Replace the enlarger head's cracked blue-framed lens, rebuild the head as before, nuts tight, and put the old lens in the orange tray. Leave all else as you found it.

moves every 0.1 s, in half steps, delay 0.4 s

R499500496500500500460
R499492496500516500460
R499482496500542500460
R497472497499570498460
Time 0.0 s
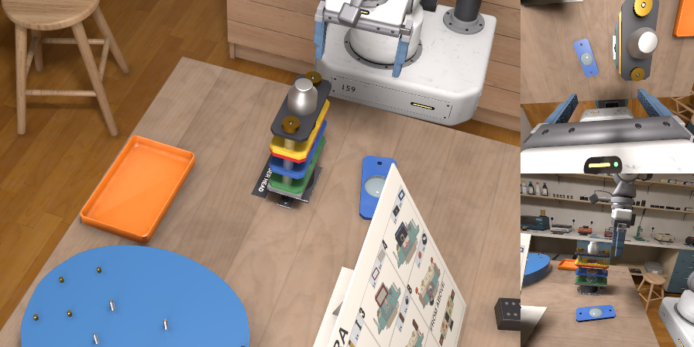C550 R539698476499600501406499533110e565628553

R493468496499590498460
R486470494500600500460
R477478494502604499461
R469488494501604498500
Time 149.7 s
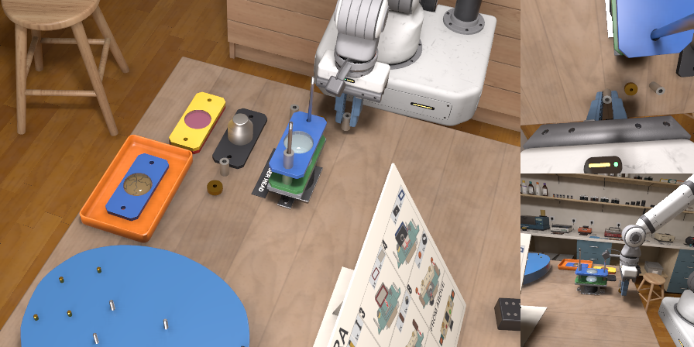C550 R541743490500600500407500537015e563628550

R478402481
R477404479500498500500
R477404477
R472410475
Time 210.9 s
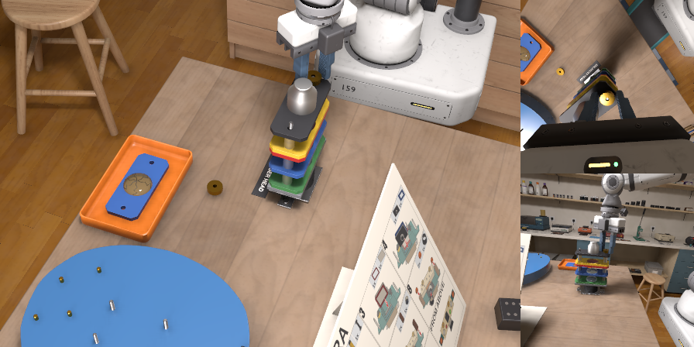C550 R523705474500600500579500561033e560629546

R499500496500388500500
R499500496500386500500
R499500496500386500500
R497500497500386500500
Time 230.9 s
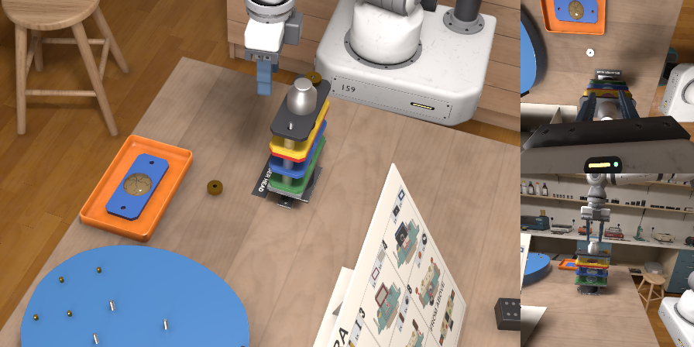C550 R503700466500600500515500599041e550634533

R452588476500418500500
R468590482500420500500
R483590490499428502500
R493570496499448502500
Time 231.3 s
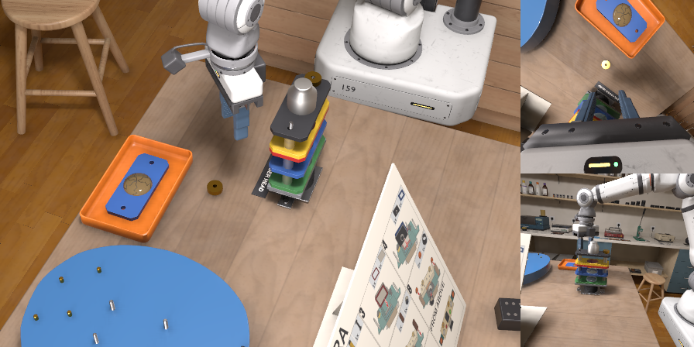C550 R491718460500600500455500589041e540640523

R495546497500470500500
R497522497500486500500
R497508497
hold
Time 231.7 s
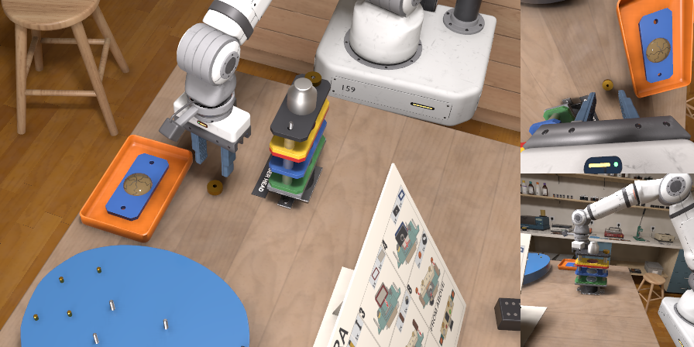C550 R484737457500600500413500550041e533646516

hold
hold
hold
R497516497500500500494
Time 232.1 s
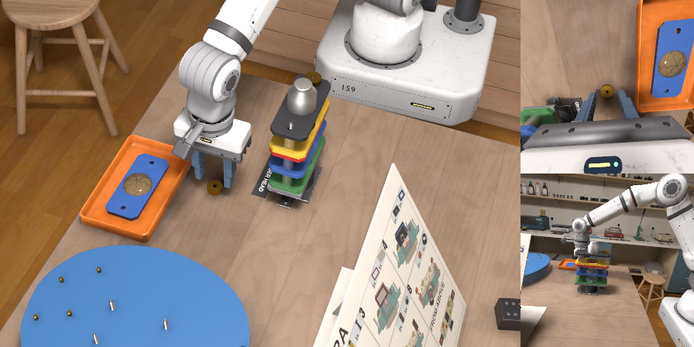C550 R484743457500600500407500536041e532648514

R497530497
R495534495
R496528495
R497516497
R497506497
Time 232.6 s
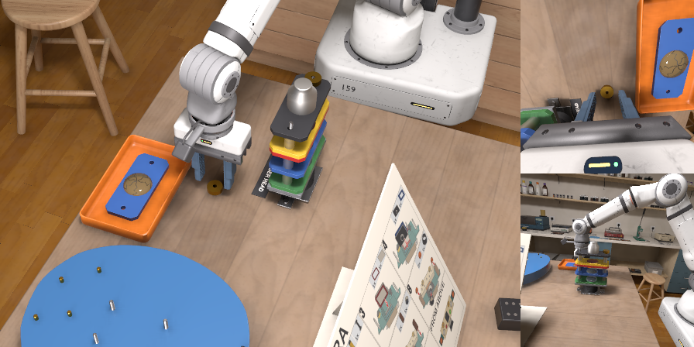C550 R484744457500600500407500537041e532648514

hold
R496502495502500499466
hold
hold
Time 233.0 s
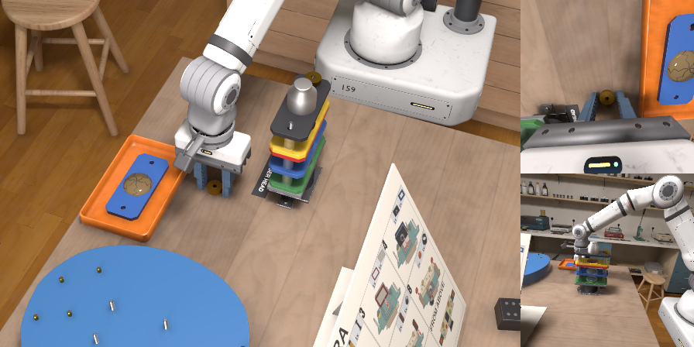C550 R484750457500600500407500536035e530649512

hold
R497500497
hold
hold
hold
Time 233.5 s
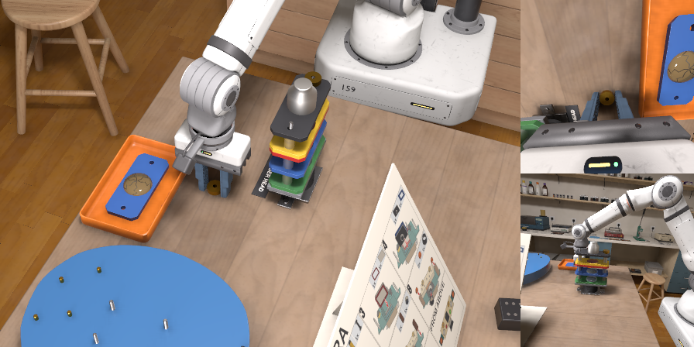C550 R484750457500600501407499536024e530650512

hold
hold
R495502497
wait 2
R496502495
hold
R496500495
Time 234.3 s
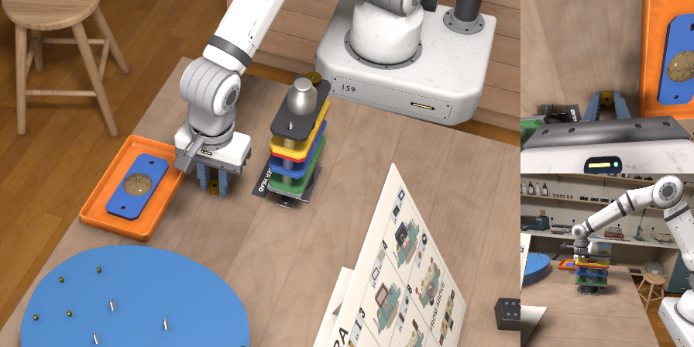C550 R484750457500600501407499536023e530650512

R497492497
R497478497
R497448497
R498420494499496498500
R510400491499476498500
R522396490500454500500
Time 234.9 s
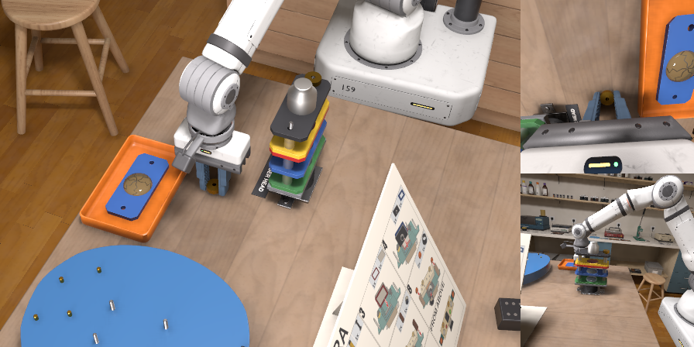C550 R484749457500600501407499536023e530650512

R532398487500432500500
R540400487500418500500
R543402484500412500500
R543404484500410500500
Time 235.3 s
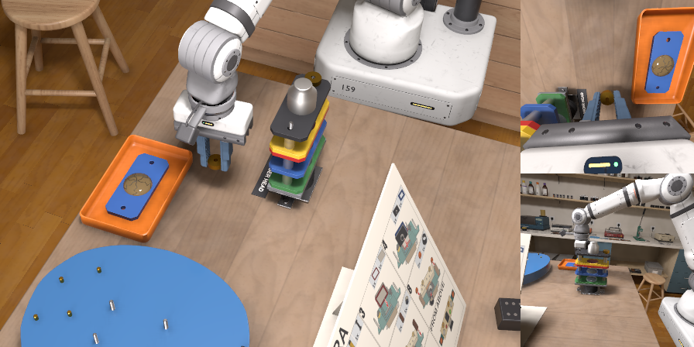C550 R486731456500600500403500525023e534645516

R543410484500404500500
R544420485500398500500
R542446486500394500500
R537470485500390500500
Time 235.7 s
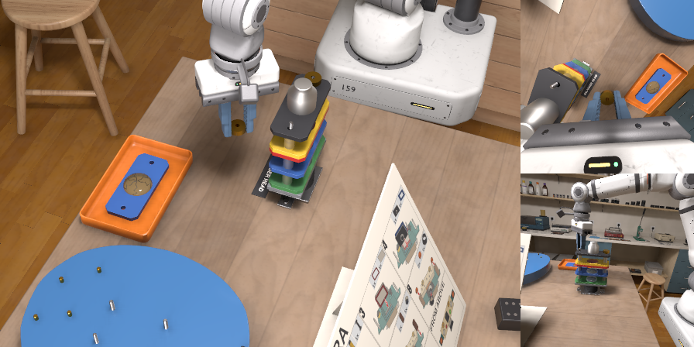C550 R494712455500600500404500473023e541640521

R535486484500388500500
R535496486500386500500
R528508488500386500500
R518518491500390500500
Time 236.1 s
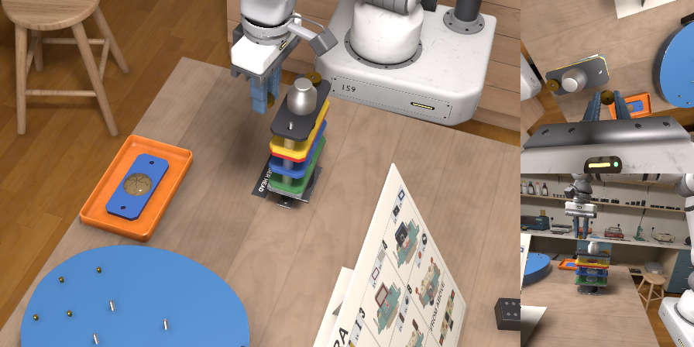C550 R505695452500600500457500410023e546638523

R509528493500396500500
R503530495500410500500
R498522494500446500500
R496510495500480500500
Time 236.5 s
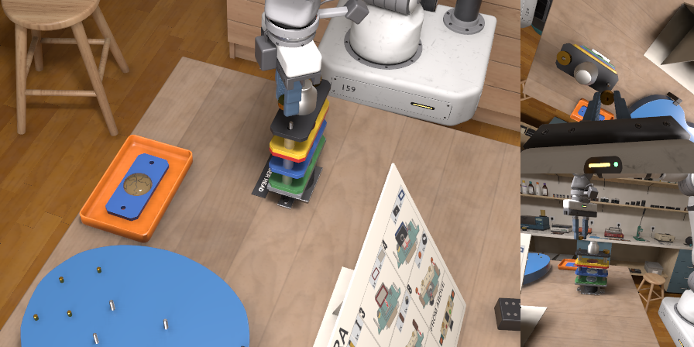C550 R512695450500600500539500408023e549637524

hold
hold
hold
hold
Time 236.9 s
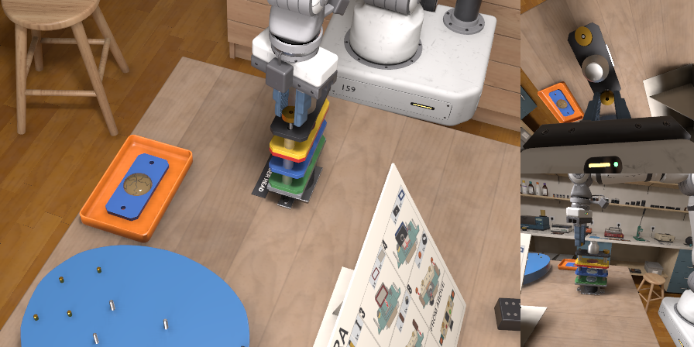C550 R513700450500600500579500439023e550637523

hold
R498498494
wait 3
R499504496
R499508496
R496512495
R496514495
R497510497
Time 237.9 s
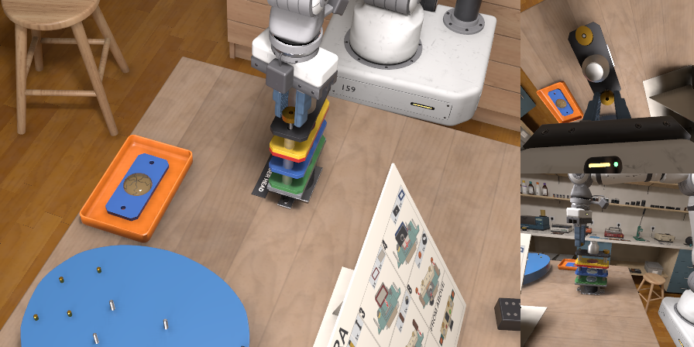C550 R513700450500600500580500440023e550637523

hold
hold
hold
R496504495
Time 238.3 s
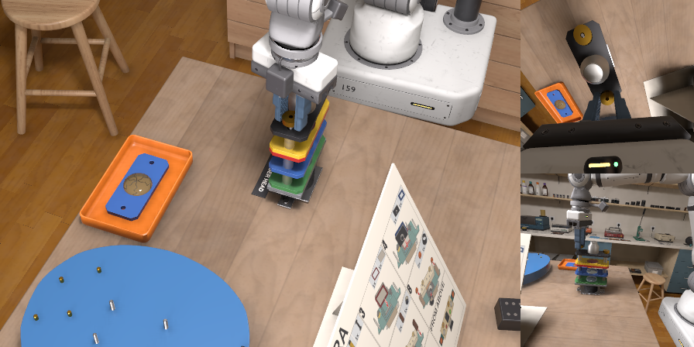C550 R513702450500600500580500440023e550637523

R496510495500508500500
R496508495500548500500
R497502497500594500500
R497502497499616498500
R497502497499622498500
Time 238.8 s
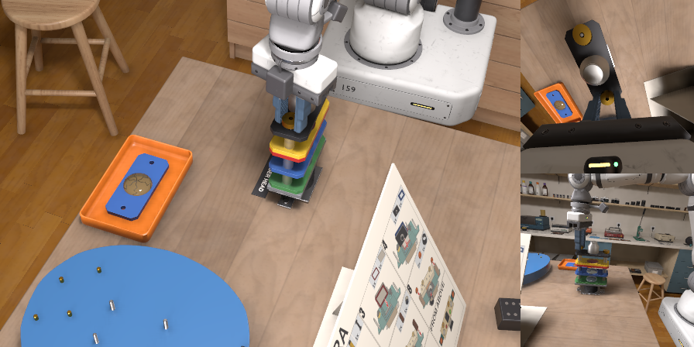C550 R513704450500600500580500440023e550637523

R497502497501622498500
R497502497501622498500
R497502497501622498500
R497502497502622499500
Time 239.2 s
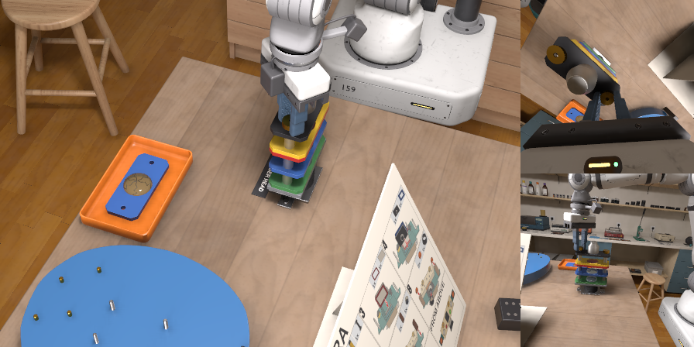C550 R513704450500600500545500411023e550637523

R497502497502622499500
R497502497501622498500
R497502497501622498500
R497502497501620498500
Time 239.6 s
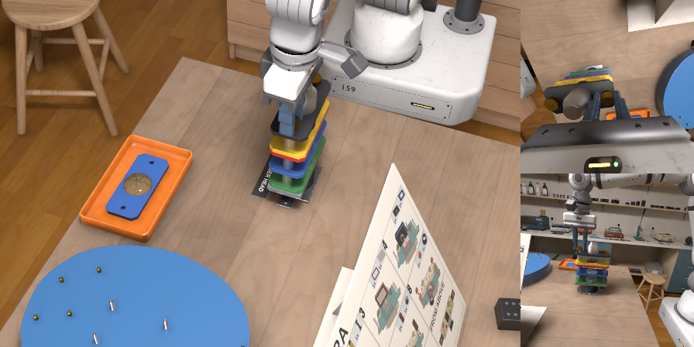C550 R513704450500600500449500414023e550637523

R497502497501620498500
R497502497501622498500
R497502497501622498500
R497502497501622498500
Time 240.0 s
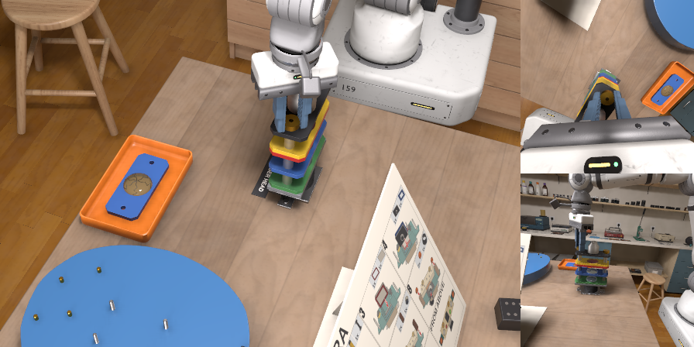C550 R513704450500600500403499476023e550637523

R497502497499622498500
R497502497499622498500
R497502497499622498500
R497502497499622498500
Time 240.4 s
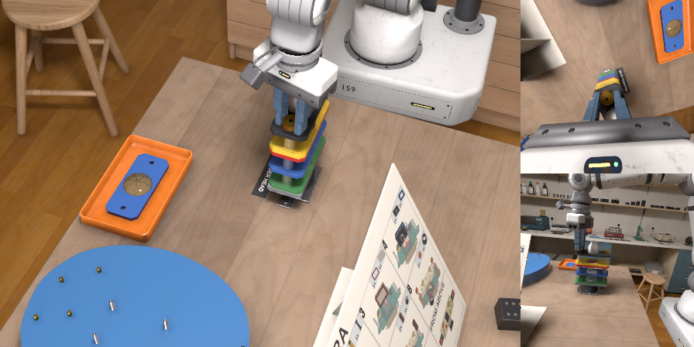C550 R513704450499600500420499560023e550637523

R497502497499622498500
R497502497499622498500
R497502497501622498500
R497502497501622498500
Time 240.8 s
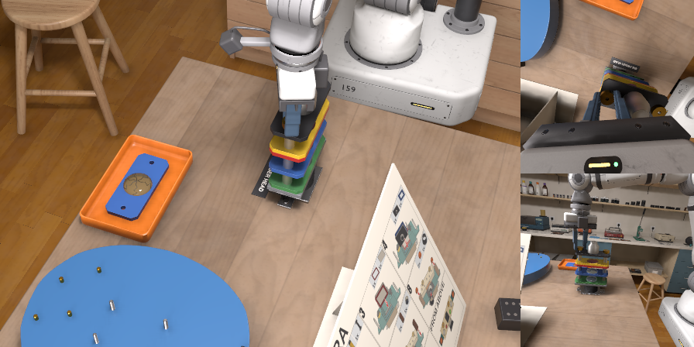C550 R513704450499600500509500600023e550637523

R497502497501622498500
R497502497501612498500
R497502497499570498500
R497502497500528500500
